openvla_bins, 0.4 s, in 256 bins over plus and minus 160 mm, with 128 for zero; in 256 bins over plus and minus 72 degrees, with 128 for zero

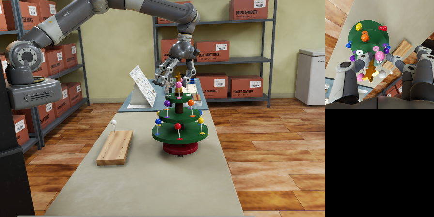R 71 -116 1240, -11 96 24, -86 3 -51, 34, tips 0 -30 176, 30 102 173, 0 27 179, -30 102 173. Base. Camera 580, -4 -96 -28

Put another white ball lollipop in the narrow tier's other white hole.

116 114 103 128 125 127 78 128 128 128 128 138 120 128 128 128 128 138 121 128 128 128
